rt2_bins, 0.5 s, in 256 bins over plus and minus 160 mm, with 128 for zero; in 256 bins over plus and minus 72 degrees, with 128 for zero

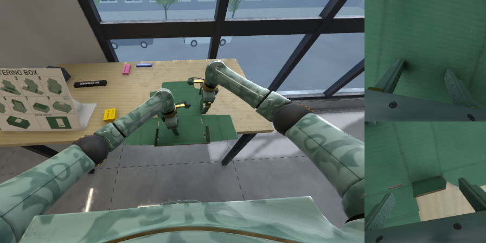R 597 -138 867, 18 9 -98, 98 0 18, 110. L 498 4 797, 0 -21 -98, -100 1 0, 70. Base. Camera 135 -4 1366, 57 -3 -82, -6 -100 0

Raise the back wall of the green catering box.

0 111 125 112 128 131 128 0 128 128 128 128 128 128 93 128 128 128
